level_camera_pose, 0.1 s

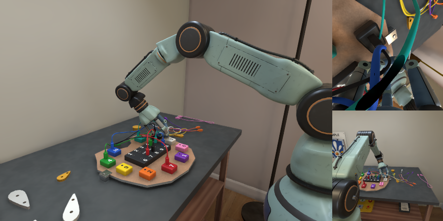R 8 328 781, 65 76 1, 76 -65 -2, 1, tips 0 -4 143, 10 3 144, -11 4 144. Base. Camera 1143, 1 27 96, 100 -3 0
R502582445565576501576435498001t500500500i500500500m500500500 B500500500

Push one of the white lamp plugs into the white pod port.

R502584445565576501576435498014t500515490i475488482m526488482
